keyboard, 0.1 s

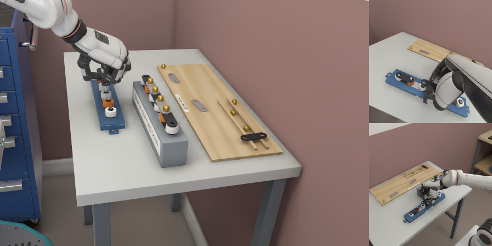R -189 479 1019, -9 95 30, 96 0 29, 7, tips 24 46 155, 25 85 157, 9 64 90, -14 61 80, -31 59 73. Base. Camera 1392, 4 51 86, 100 -8 0

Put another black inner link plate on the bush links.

> f2 i1 x7
